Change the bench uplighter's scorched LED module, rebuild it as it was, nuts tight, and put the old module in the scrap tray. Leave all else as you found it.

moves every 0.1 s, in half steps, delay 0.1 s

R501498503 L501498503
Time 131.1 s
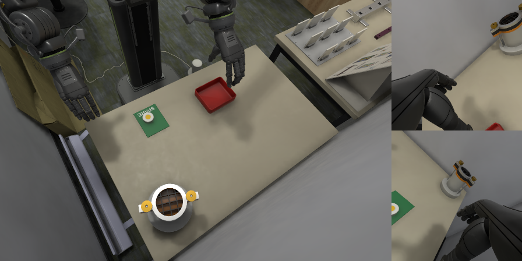C565 R439630333500600500555500417081t513490603i518589604m503590605r489590602l476588586e378545393 L530614354500600500445500583081t513510603i518411604m503410605r489410602l476412586e557557437

hold
Li501500500r500509501l500502501
Lm501500500r500536496l502520506
Li502500500m502500500r502554473l505545497
Lr502544457l506551473
Lr502520462l504533460
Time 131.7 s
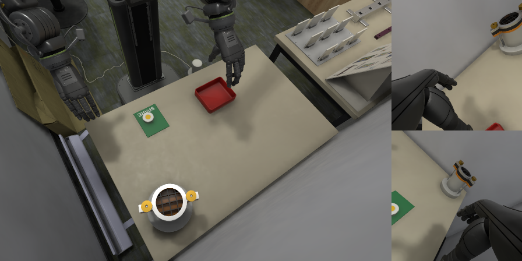C565 R439630333500600500555500417081t513490603i518589604m503590605r489590602l476588586e378545393 L530614353500600500445500583081t513510603i519411604m504410605r489447597l478434591e557557437

hold
Ll500500488
Lr500500498l500499496
Lr500500498l500500498
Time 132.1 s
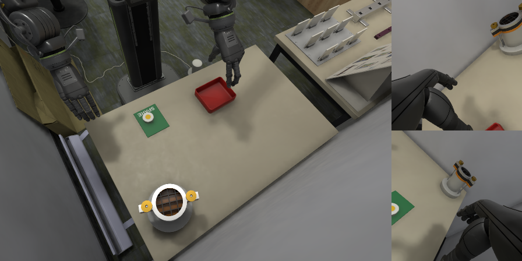C565 R439630333500600500555500417081t513490603i518589604m503590605r489590602l476588586e378545393 L530614353500600500445500583081t513511603i520411604m505410605r491467558l482467551e557557437

Ri501500500r500491501l500498501
Rm501500500r500464495l502480506 Lr500500498
Ri502500500m502500500r502446473l505455497
Rr502457456l506449473
Rl503468461
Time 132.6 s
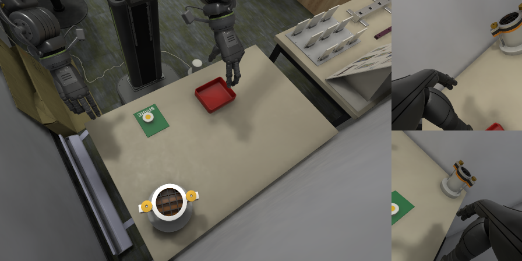C565 R439630333500600500555500417081t513490603i519589604m505590605r490543587l479554589e378545393 L530614353500600500445500583081t513511603i520411604m505410605r491467556l482468550e557557437

Rl502489471
Rl501499488
Rr500500496l501500495
R500492504r500500498l500500498 L500494504
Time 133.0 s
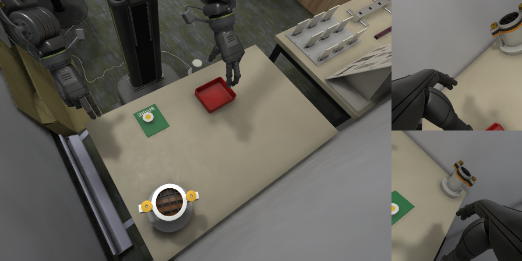C565 R439630333500600500555500417081t513489603i520589604m505590605r491533559l482532553e378545393 L530614353500600500445500583081t513511603i520411604m505410605r491467556l482468550e557557437

R500478504r500500498l500500498e501482498 L500480504e500484500
R500460504r500500499l500500499e501464498 L500462504e500464500
R501446503e501450498 L501446503e499450497
R499440502e501446498 L501440503e498446499
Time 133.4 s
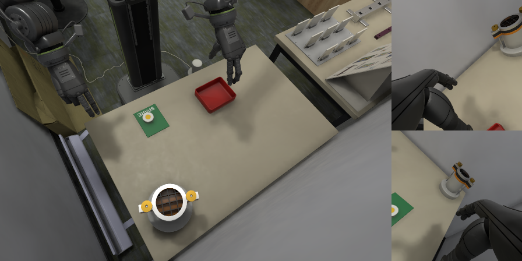C565 R439626333500600500555500417081t513489603i520589604m505590605r491533556l482532551e378543394 L530610354500600500445500583081t513511603i520411604m505410605r491467556l482468550e557555437

R499444502e502448496 L501444503e499448497
R501458503e501456494 L501458503e499456497
hold
hold
